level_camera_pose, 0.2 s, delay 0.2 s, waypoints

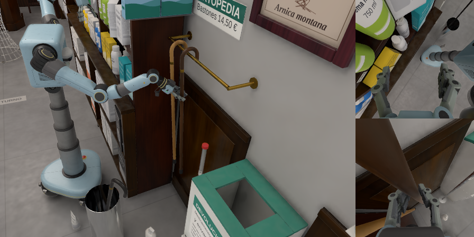R 94 890 1376, 80 60 3, -8 16 -98, 18. L -589 663 1981, 31 93 -19, -52 0 -85, 104. Camera 2070, 4 61 79, 100 -7 0
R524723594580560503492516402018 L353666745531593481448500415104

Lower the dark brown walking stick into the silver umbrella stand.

R523706594581559503491517402001 L352666745
